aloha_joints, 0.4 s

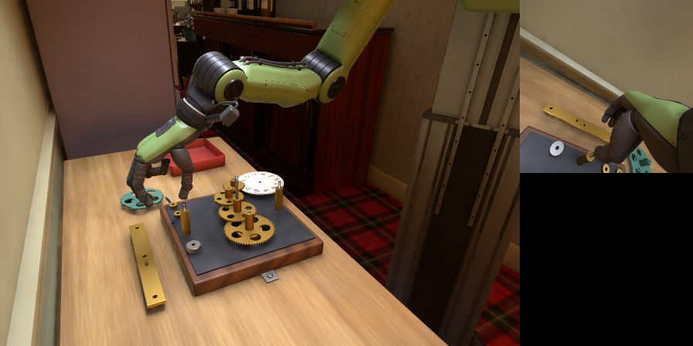R joints 15 20 88 -71 31, 561 -348 122, 0 -3 -100, 86 -52 1, 43, tips 15 17 124, 24 76 125, 6 76 125, -10 40 66. Torso joints 818. Base. Camera 848 125 430, -67 -59 -44, -66 75 1
[0.263, 0.353, 1.529, -1.233, 0.540, 0.45, 0.015, 0.017, 0.124, 0.024, 0.076, 0.125, 0.006, 0.076, 0.125, -0.010, 0.040, 0.066, 0.818, 0.000, 0.000, 0.000]

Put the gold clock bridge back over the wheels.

[0.422, 0.288, 1.107, -0.944, 0.395, 0.45, 0.015, 0.017, 0.124, 0.024, 0.076, 0.125, 0.006, 0.076, 0.125, -0.010, 0.041, 0.066, 0.818, 0.000, 0.000, 0.000]
